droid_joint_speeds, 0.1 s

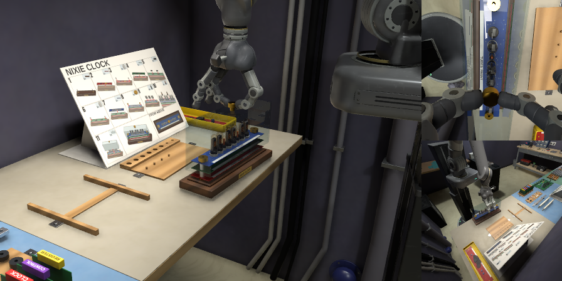R joints -11 18 -16 138 2 29 -3, 416 -28 195, 0 -2 -100, 96 -29 1, 17, tips 0 -23 158, 30 95 176, 0 17 160, -30 94 176. Torso joints 890. Base. Camera 135 1078 541, 27 -89 -36, -95 -30 3

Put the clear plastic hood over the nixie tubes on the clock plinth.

[0.06, 0.15, 0.07, -0.01, 0.13, -0.16, -0.04, 0.99, 0.000, 0.000, 0.000, 0.000, 0.000, 0.000, 0.000, 0.000, 0.000, 0.000, 0.000, 0.000, 0.001, 0.000, 0.000, 0.00]
